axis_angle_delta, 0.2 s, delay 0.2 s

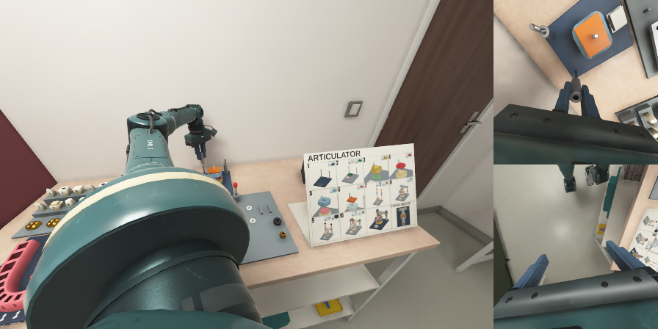R 389 -148 372, 0 0 -100, 0 100 0, 110. L 233 783 124, 0 0 -100, -90 -43 0, 19. Base. Head 60 32. Camera 74 77 513, 42 73 -53, 86 -50 0

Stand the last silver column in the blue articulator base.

right position: 0.0 0.0 0.0
left position: 0.1 -0.1 -4.9; gripper: 0.9
base: 0.0 0.0 0.0
head: -0.1 0.0
